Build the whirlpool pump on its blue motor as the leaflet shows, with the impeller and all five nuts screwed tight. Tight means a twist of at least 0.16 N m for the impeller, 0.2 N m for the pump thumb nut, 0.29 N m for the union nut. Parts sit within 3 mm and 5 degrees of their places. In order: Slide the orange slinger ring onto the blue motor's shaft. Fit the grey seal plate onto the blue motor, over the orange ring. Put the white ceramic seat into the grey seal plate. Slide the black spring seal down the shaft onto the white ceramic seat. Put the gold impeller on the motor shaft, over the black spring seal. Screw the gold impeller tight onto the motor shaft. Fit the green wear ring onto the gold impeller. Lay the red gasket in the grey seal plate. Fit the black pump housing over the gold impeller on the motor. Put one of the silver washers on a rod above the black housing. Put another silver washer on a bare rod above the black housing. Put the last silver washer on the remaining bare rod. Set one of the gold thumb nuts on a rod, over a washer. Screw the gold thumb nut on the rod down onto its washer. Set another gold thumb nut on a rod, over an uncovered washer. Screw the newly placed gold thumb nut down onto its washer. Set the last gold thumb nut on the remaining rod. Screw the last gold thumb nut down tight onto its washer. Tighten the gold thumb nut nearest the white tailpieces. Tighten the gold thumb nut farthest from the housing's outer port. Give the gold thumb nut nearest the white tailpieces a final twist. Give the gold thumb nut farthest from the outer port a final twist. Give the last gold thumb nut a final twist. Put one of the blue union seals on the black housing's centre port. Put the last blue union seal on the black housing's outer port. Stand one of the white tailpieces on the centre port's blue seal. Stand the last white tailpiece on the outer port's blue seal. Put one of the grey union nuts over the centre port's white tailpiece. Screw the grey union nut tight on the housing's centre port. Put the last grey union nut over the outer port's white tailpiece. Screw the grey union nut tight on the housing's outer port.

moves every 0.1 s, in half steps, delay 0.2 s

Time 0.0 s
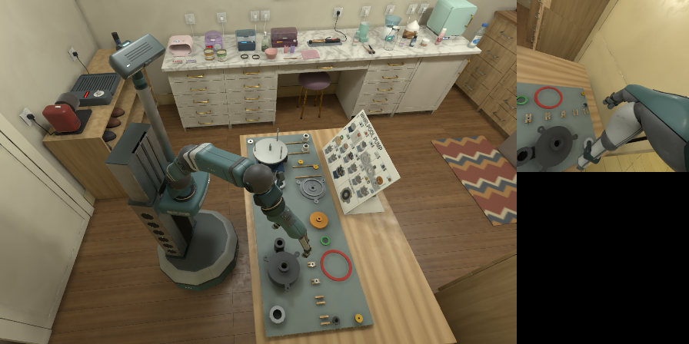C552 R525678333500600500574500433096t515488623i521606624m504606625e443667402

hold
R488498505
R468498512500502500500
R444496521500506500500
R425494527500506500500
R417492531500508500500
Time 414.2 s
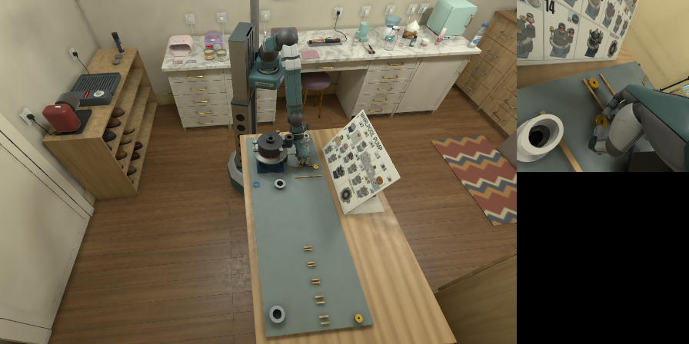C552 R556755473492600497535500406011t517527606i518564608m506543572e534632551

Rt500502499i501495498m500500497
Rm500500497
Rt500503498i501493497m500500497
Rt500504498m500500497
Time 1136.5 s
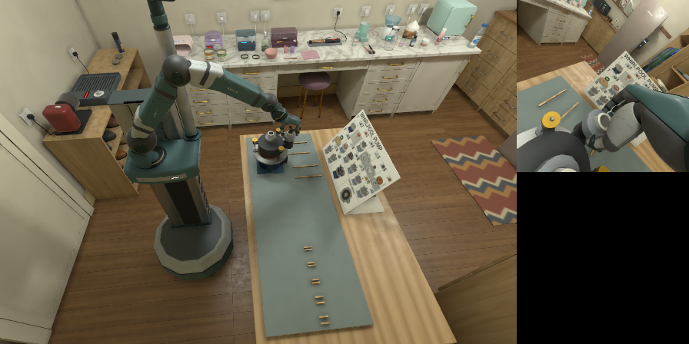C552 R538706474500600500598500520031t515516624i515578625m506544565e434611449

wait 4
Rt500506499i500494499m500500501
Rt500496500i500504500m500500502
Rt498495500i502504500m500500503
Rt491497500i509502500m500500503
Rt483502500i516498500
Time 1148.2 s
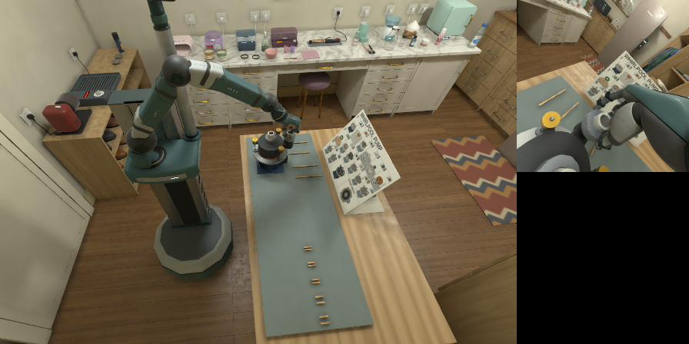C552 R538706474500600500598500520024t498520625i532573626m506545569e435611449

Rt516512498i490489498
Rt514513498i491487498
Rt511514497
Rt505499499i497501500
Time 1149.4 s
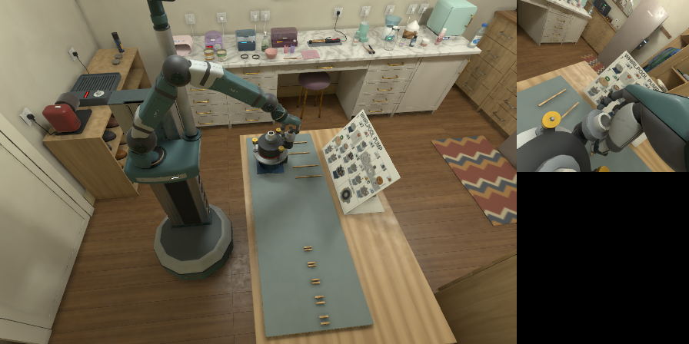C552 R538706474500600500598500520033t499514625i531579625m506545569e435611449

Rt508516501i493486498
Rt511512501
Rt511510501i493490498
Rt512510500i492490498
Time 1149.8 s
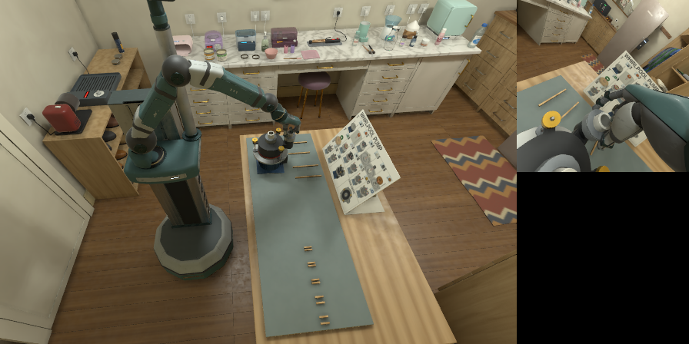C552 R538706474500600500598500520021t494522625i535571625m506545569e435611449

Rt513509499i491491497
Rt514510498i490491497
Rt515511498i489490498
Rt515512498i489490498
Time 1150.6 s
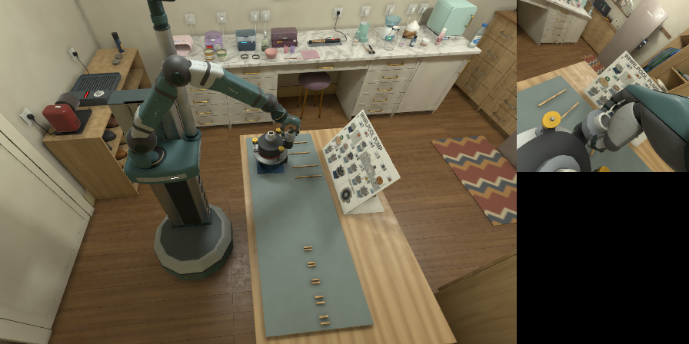C552 R538706474500600500598500520031t513515625i516578625m506545569e435612449

Rt502496500i499505500
Rt498497500i503503500
Rt489499500i511501500
Rt480504500i519496500
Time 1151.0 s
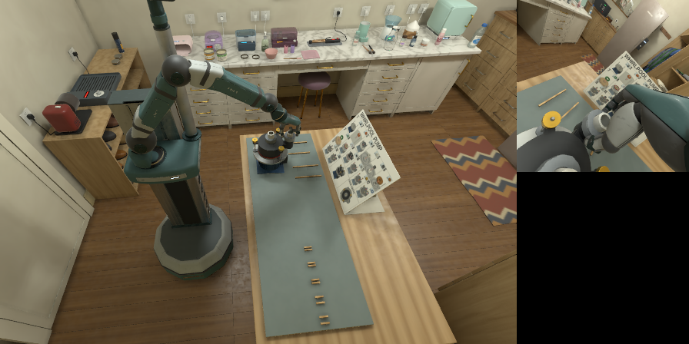C552 R538706474500600500598500520036t518513624i513582625m506545569e435611449

Rt478508500i521492500
Rt485509500i513491500
Rt497512500i503489499
Rt506515501i495487499
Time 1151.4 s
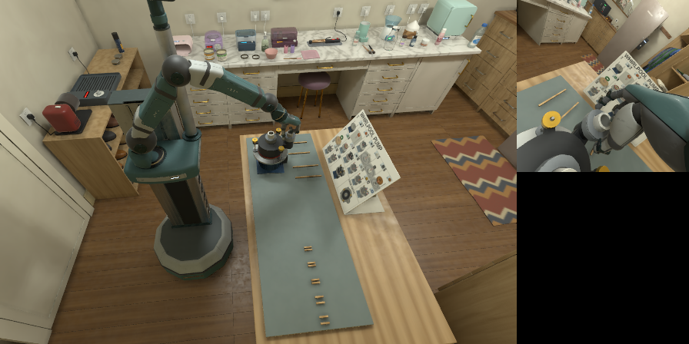C552 R538706474500600500598500520033t499514625i532579625m506545569e435611449

Rt509515500i493486498
Rt511510501i493489498
Rt512509501i492490498
Rt513508500i491491498
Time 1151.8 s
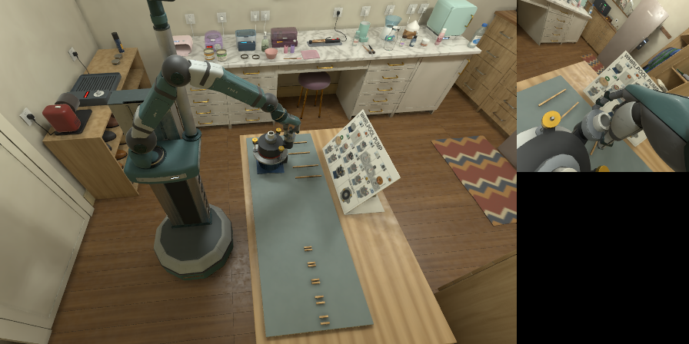C552 R538706474500600500598500520020t495523625i536571625m506545569e435611449

Rt515509499i490491497
Rt515510498i489491497
Rt516511498i489490498
Rt515512498i490489498
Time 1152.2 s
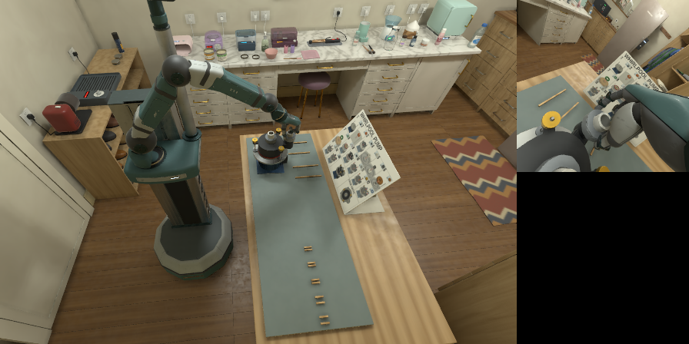C552 R538706474500600500598500520025t500520625i530574626m506545569e435611449

Rt514514497i492487498
Rt511515497
Rt505499499i497502500
Rt502496500i498504500
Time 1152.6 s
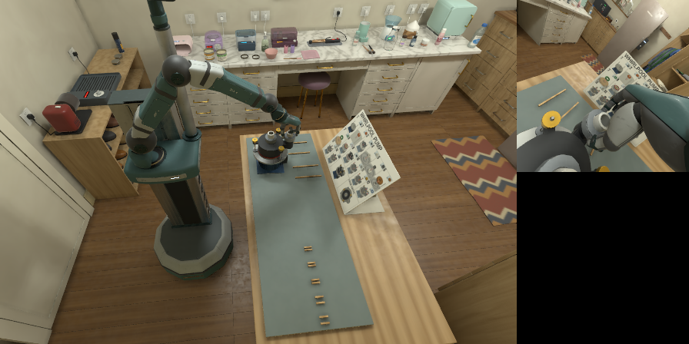C552 R538706474500600500598500520031t515516625i515578625m506545569e435611449

Rt500496500i500504500
Rt492497500i507502500
Rt483501500i516499500
Rt477506500i521494500
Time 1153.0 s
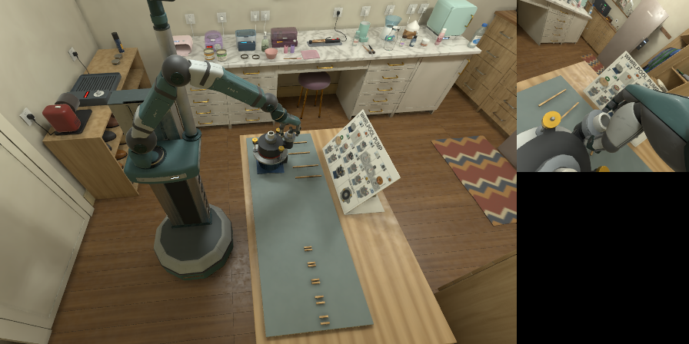C552 R538706474500600500598500520036t518513624i513582625m506545569e435611449

Rt482509499i517492500
Rt493511500i508490500
Rt503514501i498488499
Rt508515501i493486498
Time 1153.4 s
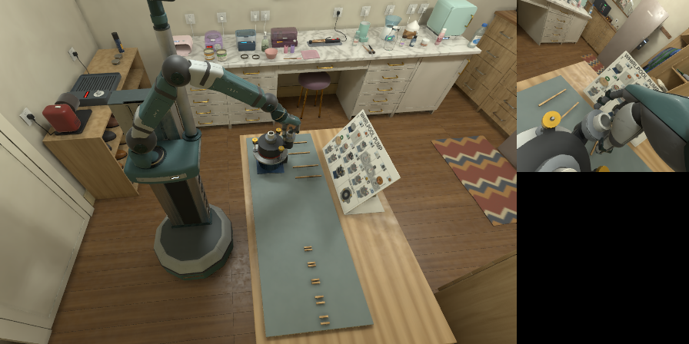C552 R538706474500600500598500520028t494518624i536576625m506545569e435611449

Rt511511501i493489498
R500502500t512510501i493489498
Rt512509500i492490498
Rt513509499i491491497
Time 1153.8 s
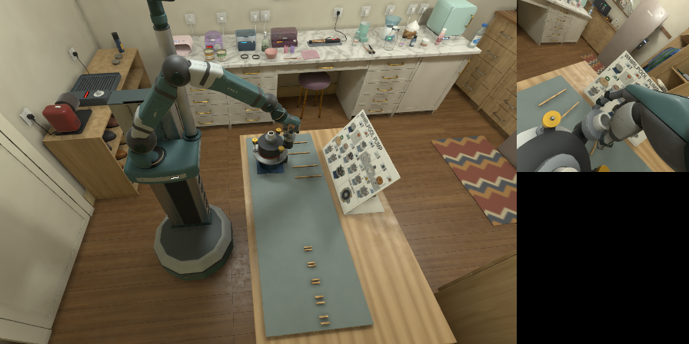C552 R538706474500600500598500520021t496522625i535572626m506545569e435611449

Rt514510498i489491497
Rt515511498i488490498
Rt515512498i489489498
Rt514513498i491488498
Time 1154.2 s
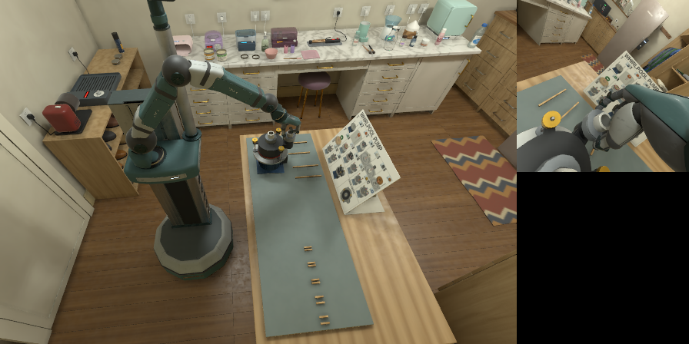C552 R538706474500600500598500520028t504518625i527576625m506545569e435612449

Rt511514497i494487498
Rt505500499i496501500
Rt502497499i498504500
Rt501496500i499504500
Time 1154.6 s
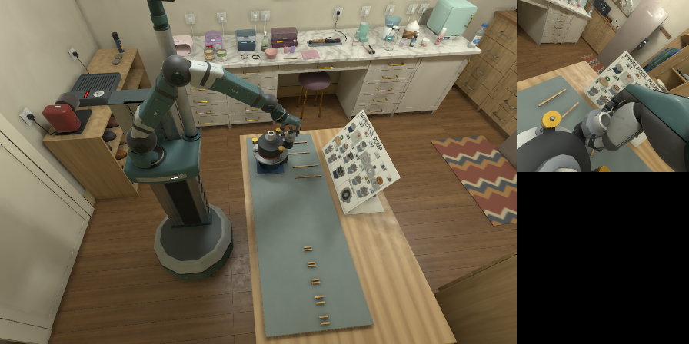C552 R538706474500600500598500520031t516516625i514578625m506545569e435612449

Rt496497500i504503500
Rt487499500i513500500
Rt479504500i520495500
Rt479508500i520492500
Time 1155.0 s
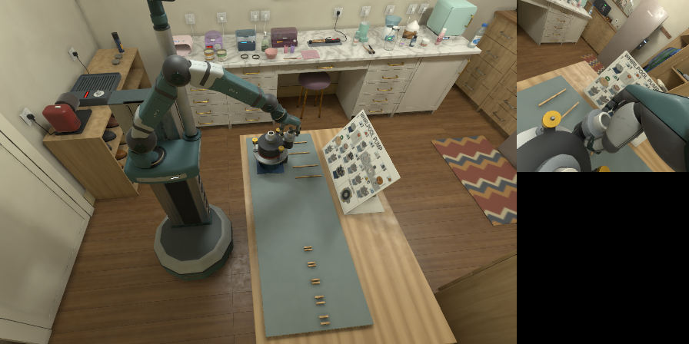C552 R538706474500600500598500520037t515512624i515583625m506545569e435611449

Rt488510500i512491500
Rt499513500i501489499
Rt507515500i494486498
Rt509514500i493487498
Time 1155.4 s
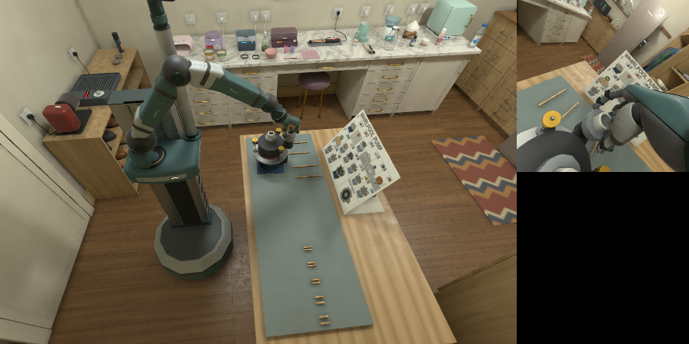C552 R538706474500600500598500520025t493519624i537574625m506545569e435612449

Rt511509501i493489498
Rt512508501i492490498
Rt513508500i490491498
Rt514509499i489491498
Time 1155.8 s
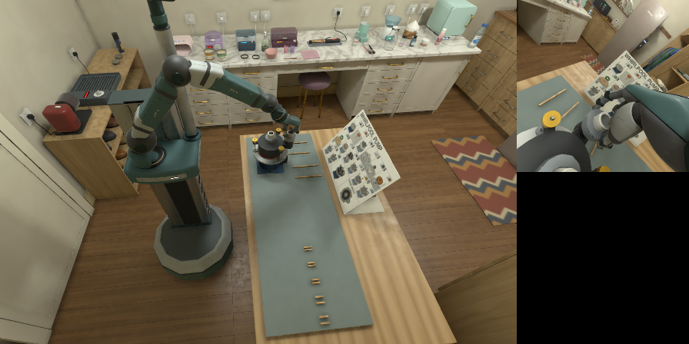C552 R538706474500600500598500520021t496522625i535572625m506545569e435612449

Rt515510498i489491497
Rt516511498i490489498
Rt515513498i491488498
Rt513514497i493487498
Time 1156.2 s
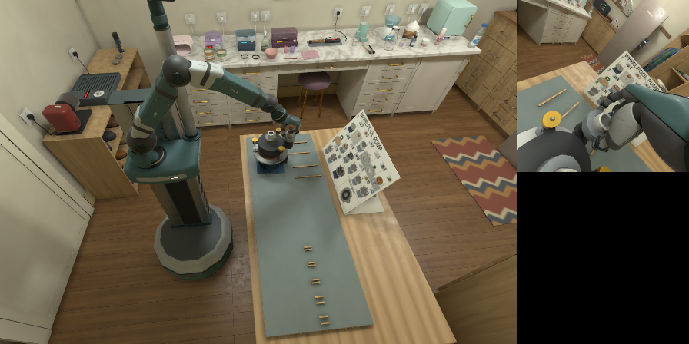C552 R538706474500600500598500520029t505517625i524577625m506545569e435612450

Rt510515497
Rt504498500i497502500
Rt502495500i499505500
Rt499496500i501504500
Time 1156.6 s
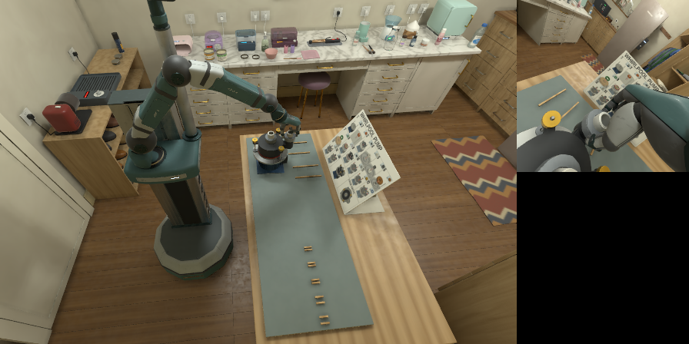C552 R538707474500600500598500520031t517516625i514579625m506545569e435612449

Rt490498500i509502500
Rt481503500i517497500
Rt477507499i521493500
Rt484509499i515491500
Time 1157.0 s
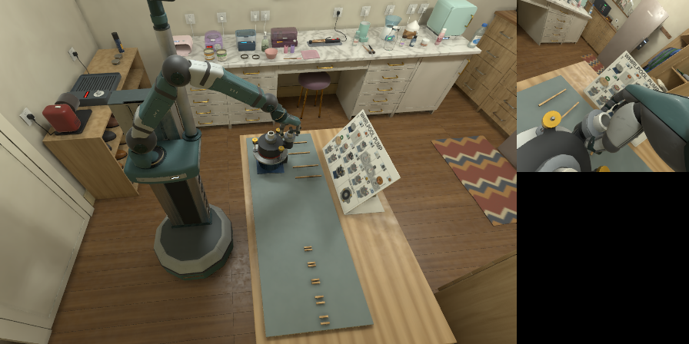C552 R538706474500600500598500520037t512511625i519583626m506545569e435611449

Rt495511500i505490500
Rt505514501i497487499
Rt509515500i493486497
Rt511511501i493489498
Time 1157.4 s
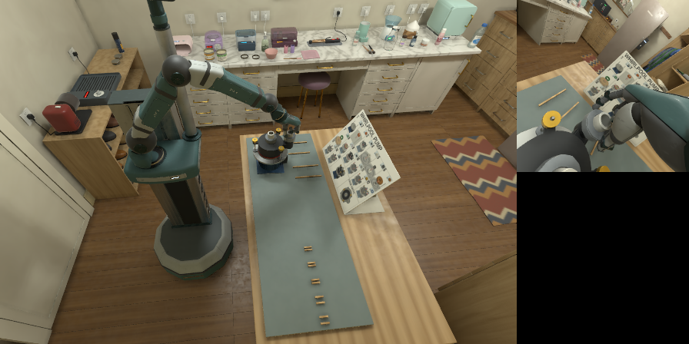C552 R538706474500600500598500520023t493521624i536572626m506545569e435612449

Rt511509501i492490498
Rt513509500i491490498
Rt514509499i490491497
Rt515510498i489490497
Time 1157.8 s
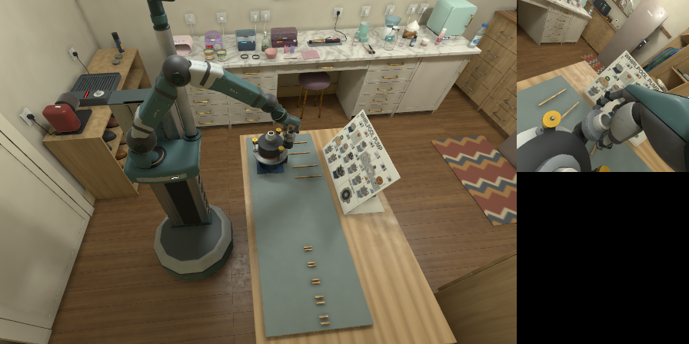C552 R538706474500600500598500520023t497521625i533573626m506545569e435612449

Rt515511498i489490497
Rt515512498i490489498
Rt514514498i492487498
hold
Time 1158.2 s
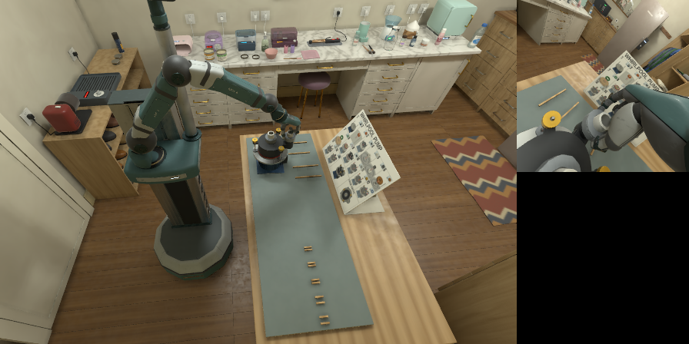C552 R538707474500600500598500520029t506517625i523577625m506545569e435612449

Rt505499499i497501500
Rt502496499i498504500
Rt501496500i499504500
Rt494497500i505503500
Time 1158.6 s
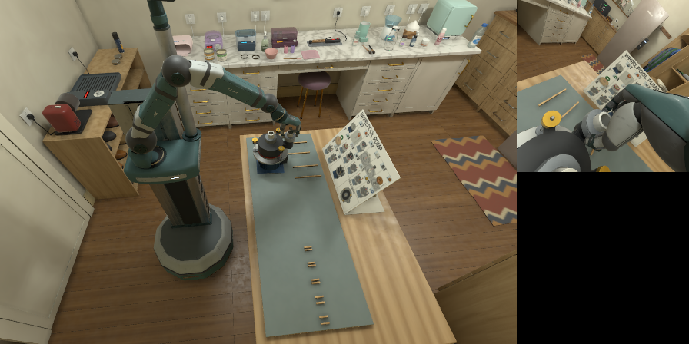C552 R538706474500600500598500520033t517515625i514580625m506545569e435612449

Rt485501500i515499500
R500502500t478506500i521494500
Rt480508499i519492500
Rt490510500i509491500
